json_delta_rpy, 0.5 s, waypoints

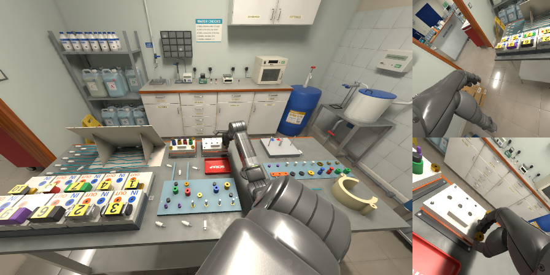R 393 -635 76, 0 0 -100, 76 -65 0, 23, tips 16 28 124, 23 66 125, 6 66 125, -10 42 58, -22 41 53. L 259 523 486, 0 0 -100, -100 0 0, 96, tips 15 12 123, 21 -106 124, 4 -106 125, -13 -107 122, -28 -104 102. Base. Head -48 38. Camera 47 -64 640, 53 -59 -61, -75 -67 0

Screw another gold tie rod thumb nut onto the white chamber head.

{"right": {"position": {"x": -0.7, "y": -1.6, "z": -0.8}, "rotation": {"roll": 0.2, "pitch": -0.3, "yaw": 63.8}, "grip": 0.19, "thumb": {"thumb_x": -0.7, "thumb_y": -0.5, "thumb_z": 0.0}, "index": {"index_x": 0.0, "index_y": -4.6, "index_z": 0.0}, "middle": {"middle_x": 0.0, "middle_y": -4.0, "middle_z": 0.0}, "ring": {"ring_x": 0.0, "ring_y": -2.0, "ring_z": 8.1}, "little": {"little_x": 0.7, "little_y": -1.5, "little_z": 5.6}}, "left": {"position": {"x": -0.3, "y": -0.7, "z": 0.4}}, "base": {"forward": -0.1, "left": 0.0, "turn_left": 0.0}}
